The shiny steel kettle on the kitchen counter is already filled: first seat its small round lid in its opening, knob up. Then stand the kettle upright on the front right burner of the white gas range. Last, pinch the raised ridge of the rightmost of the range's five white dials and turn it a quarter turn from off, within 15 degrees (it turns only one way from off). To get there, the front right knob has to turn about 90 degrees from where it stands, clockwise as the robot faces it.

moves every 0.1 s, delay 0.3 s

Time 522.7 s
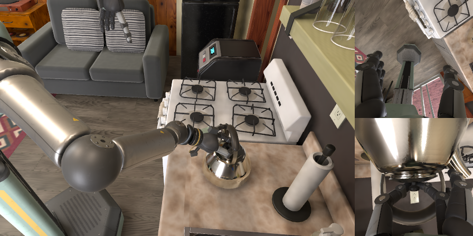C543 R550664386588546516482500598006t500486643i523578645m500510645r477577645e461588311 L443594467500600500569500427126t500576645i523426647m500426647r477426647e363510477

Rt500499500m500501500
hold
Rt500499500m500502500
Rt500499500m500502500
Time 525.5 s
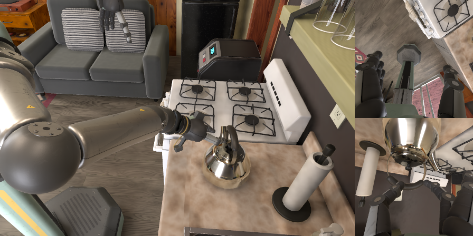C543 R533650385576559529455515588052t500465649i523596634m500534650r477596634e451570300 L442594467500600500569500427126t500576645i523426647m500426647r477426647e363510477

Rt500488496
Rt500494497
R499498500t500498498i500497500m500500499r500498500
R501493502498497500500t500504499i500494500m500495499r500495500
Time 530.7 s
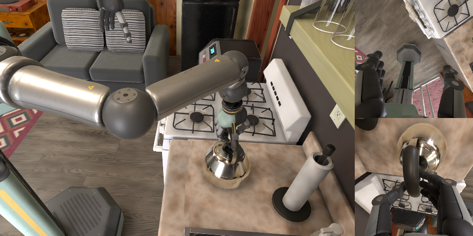C543 R547652390518596521402518499022t500479645i523519647m500518647r477522647e475578332 L442594467500600500569500427126t500576645i523426647m500426647r477426647e363510477

Ri500494500m500494500
Ri500494500m500494500
Ri500494500m500494500
Rt500501500i500497500m500497500
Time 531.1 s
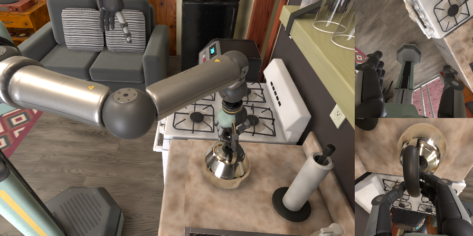C543 R547652390518596521402518499016t500478645i523512647m500512647r477522647e475578332 L442594467500600500569500427126t500576645i523426647m500426647r477426647e363510477

Rt500511496i500495497m500495497r500494498
Rt500521492i500491495m500490495r500489497
Rt500527487i500488493m500486493r500485495
Rt500522489
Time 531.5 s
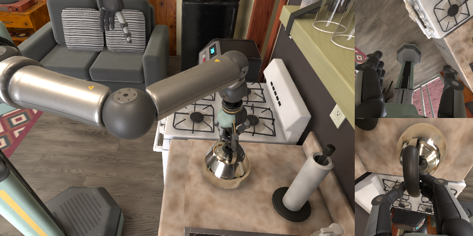C543 R547652390518596520402518499012t500478645i523507647m500507647r477522647e475578332 L442594467500600500569500427126t500576645i523426647m500426647r477426647e363510477

R498494500500501500500t500520490i500493498m500486494r500483495
R498488501500503499500i500495499m500486494
R497481503501504499500r500482494
R496475504501505499500i500493497m500486493r500483494
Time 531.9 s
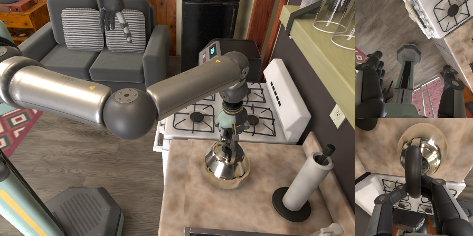C543 R547652390517596520402518499000t500488642i523498642m500504645r477520646e475578332 L443594467500600500569500427126t500576645i523426647m500426647r477426647e363510477

R494470510500507499500
R491472518500508500500t500518491i500491495
R489475526500509500500e507489519
R489476530500510500500e507483521
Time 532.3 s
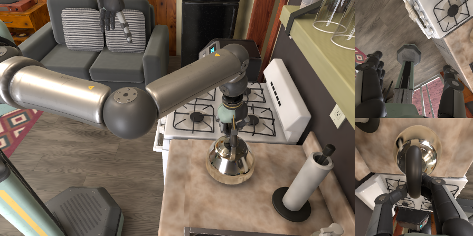C543 R547646391519596520402518506000t500488642i523499644m500505646r477519646e475577332 L443594467500600500569500427126t500576645i523426647m500426647r477426647e363510477

R488478537500511499500i500495497e507481524
R484486544500511499500e508479531
R482492548499510500500e507478536
R481493552500510500500t500517492i500493497e506475543
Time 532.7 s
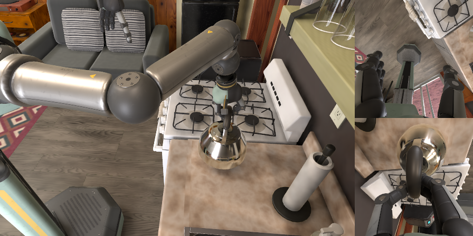C543 R544637403522596517404518521000t500488642i523498643m500504646r477519646e477572337 L443594467500600500569500427126t500576645i523426647m500426647r477426647e363510477

R481494553500510500500e504476548
R482495552500510500500t500518491m500486493r500482493e501479549
R483495551500510500500i500491496m500487494r500483494e498482551
R483496549500510500500t500518491i500489494r500485495e496488552
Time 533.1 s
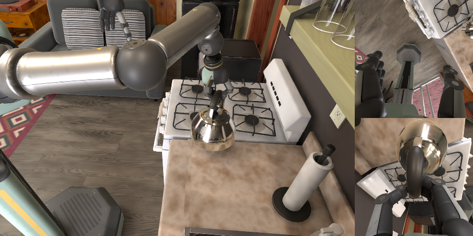C543 R537636424524596513408518536000t500488642i523498642m500503645r477519646e480563352 L443594467500600500569500427126t500576645i523426647m500426647r477426647e363510477

R484498544500509500500e496498550
R486502536500507500500e495503541
R488505529501505500500i500493496m500488494r500483493e496506533
R489504524501505500500e496507529
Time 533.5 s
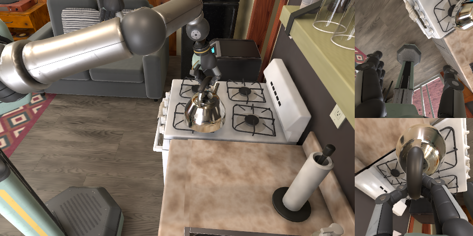C543 R531636447526596508415519549000t500489642i523497642m500502645r477518647e479555373 L443594467500600500569500427126t500576645i523426647m500426647r477426647e363510477

R491506517500504500500t500519491i500489495m500488494r500486495e496507525
R494509509e497507517
R497508504r500483493e499508509
R497505501501500499500e501508505
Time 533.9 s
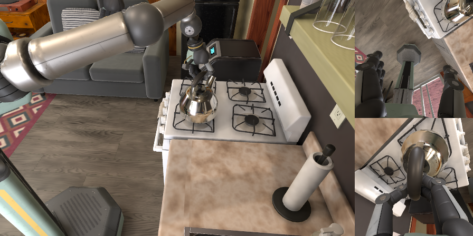C543 R526640460526596507419518556000t500489642i523498643m500502645r477517646e477557388 L443594467500600500569500428126t500576645i523426647m500426647r477426647e363510477

R497506498e501506503
R497504498e501505503
R498504498t500520489i500495498m500486494e500503503
Ri500497499
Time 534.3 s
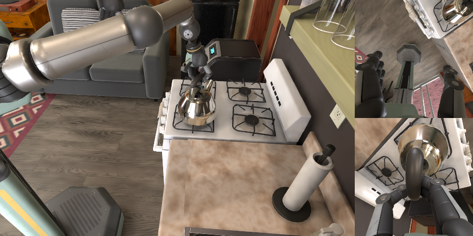C543 R526644462527596506420518557000t500490642i523494641m500502645r477515646e477560392 L442594467500600500569500427126t500576645i523426647m500426647r477426647e363510477

Rt500520489r500488495
Ri500497499
Ri500496498
R498502499
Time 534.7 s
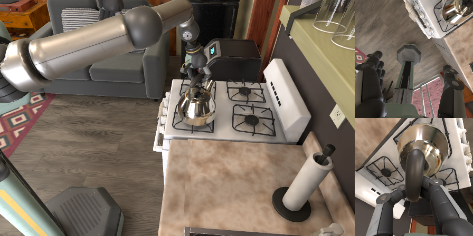C543 R526645461527596507420518557000t500491642i523493641m500503646r477513645e477560391 L442594467500600500569500427126t500576645i523426647m500426647r477426647e363510477

hold
hold
hold
hold
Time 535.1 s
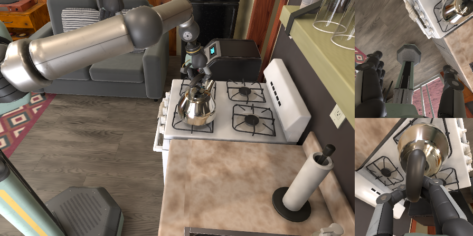C543 R526645462527596507420518557000t500491642i523493641m500503646r477513645e477560391 L442594467500600500569500427126t500576645i523426647m500426647r477426647e363510477

hold
hold
hold
hold
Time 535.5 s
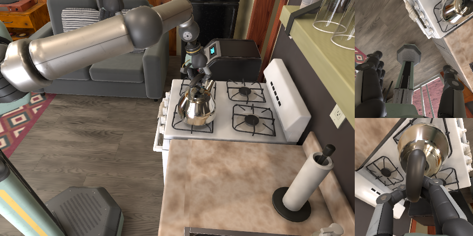C543 R526645462527596507420518557000t500491642i523493641m500503646r477513645e477560391 L442594467500600500569500427126t500576645i523426647m500426647r477426647e363510477

hold
hold
Rr500488496
hold
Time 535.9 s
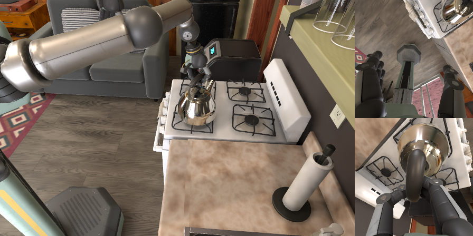C543 R526645462527596507420518557000t500491642i523493641m500503646r477513645e477560391 L442594467500600500569500427126t500576645i523426647m500426647r477426647e363510477

Ri500496498
Rt500520489
Rm500485492
hold
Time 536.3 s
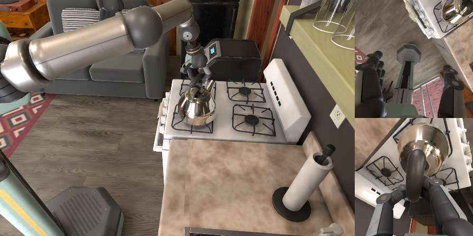C543 R526645462527596507420518557000t500491642i523493641m500503646r477512645e477560391 L442594467500600500569500427126t500576645i523426647m500426647r477426647e363510477

hold
hold
hold
hold
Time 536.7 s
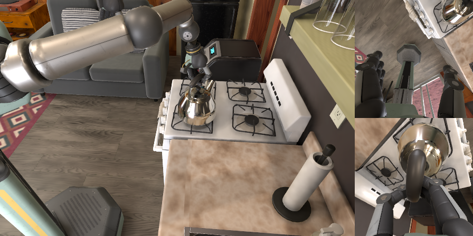C543 R526645462527596507420518557000t500491642i523493641m500503646r477512645e477560391 L442594467500600500569500427126t500576645i523426647m500426647r477426647e363510477

hold
hold
hold
hold
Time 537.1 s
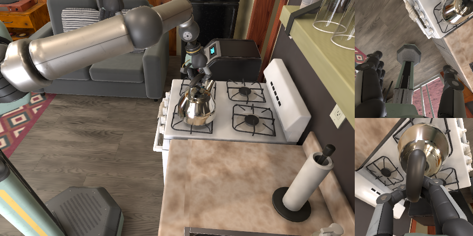C543 R526645462527596507420518557000t500491642i523493641m500503646r477512645e477560391 L442594467500600500569500427126t500576645i523426647m500426647r477426647e363510477

hold
hold
hold
Ri500496499
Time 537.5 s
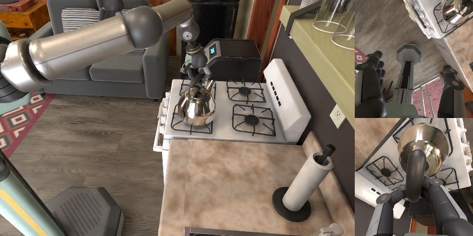C543 R526645462527596507420518557000t500491642i523493641m500503646r477512645e477560391 L442594467500600500569500427126t500576645i523426647m500426647r477426647e363510477

hold
Ri500496498
Ri500495497
hold
